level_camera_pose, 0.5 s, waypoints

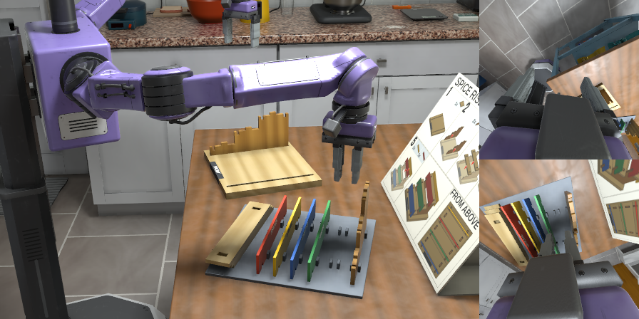R 200 533 1086, 0 100 1, 94 0 -35, 24. L -5 448 1863, 0 100 0, 78 0 -63, 94. Base. Camera 689, -1 41 91, 100 2 0
R550633522500600501594500465024 L499612716500600500578500437094 B500500500

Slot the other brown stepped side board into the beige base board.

R556634508501600500596499471024
